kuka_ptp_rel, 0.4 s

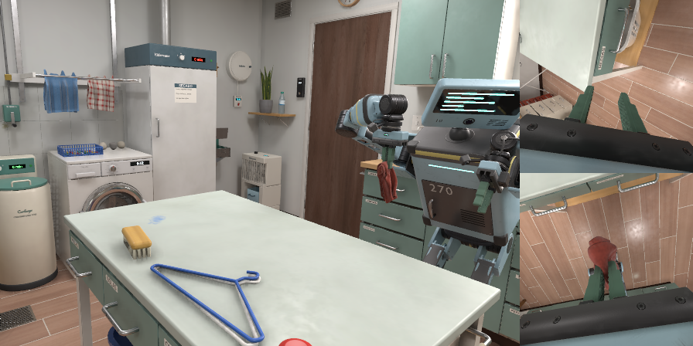R joints 147 23 -85 89 -66 105 -109, 485 -85 1085, -1 -1 -100, 0 -100 1, 8. L joints 144 57 -91 134 77 -87 -13, 480 225 1012, 58 1 -82, -82 0 -58, 40. Torso joints 338. Base. Camera 1658 615 1300, -63 -75 -20, -77 64 3

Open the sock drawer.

R: PTP_REL {A1 0.05, A2 0.07, A3 0.03, A4 0.16, A5 0.04, A6 -0.01, A7 0.10}
R: GRIP(8.7)
L: PTP_REL {A1 0.06, A2 0.01, A3 0.04, A4 0.11, A5 0.04, A6 -0.06, A7 0.08}
SET_base({forward -2.1, left 15.7, turn_left -0.16})
